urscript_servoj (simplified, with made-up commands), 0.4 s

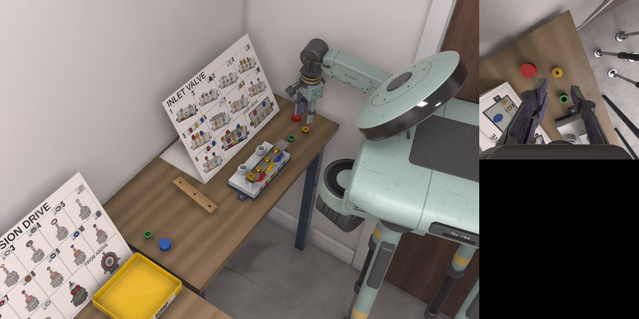R joints 118 102 -79 108 -75 97 -57, 437 -411 854, 0 1 -100, -75 66 0, 39. Torso joints 549. Base. Camera 175 967 2178, 22 -63 -75, -94 -35 2
servoj([2.0648, 1.7716, -1.3720, 1.8786, -1.3089, 1.6935, -0.9978])
rq_move(172)
set_torso([0.549])
set_base([0.000, 0.000, 0.0000])

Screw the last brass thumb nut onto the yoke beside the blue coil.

servoj([2.0748, 1.7091, -1.4417, 1.8925, -1.3992, 1.6423, -1.1314])
set_torso([0.551])
set_base([0.000, 0.000, -0.0001])
